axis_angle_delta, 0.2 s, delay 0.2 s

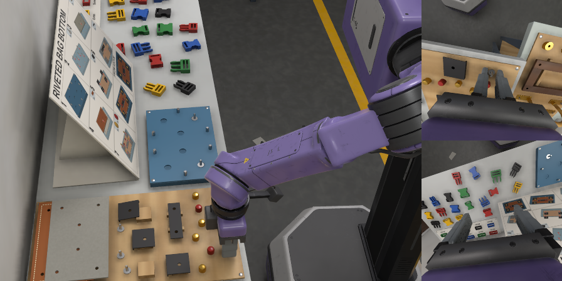R 598 -266 1104, 0 0 -100, 0 100 0, 94. L 440 376 878, 0 0 -100, -7 100 0, 20. Base. Camera 510 1043 1848, -3 -70 -71, -100 4 1

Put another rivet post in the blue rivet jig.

right position: 0.0 0.0 0.0
left position: 0.0 -0.1 -0.3; rotation: 0.06 -1.00 -0.04 0.2
base: 0.0 0.0 0.0
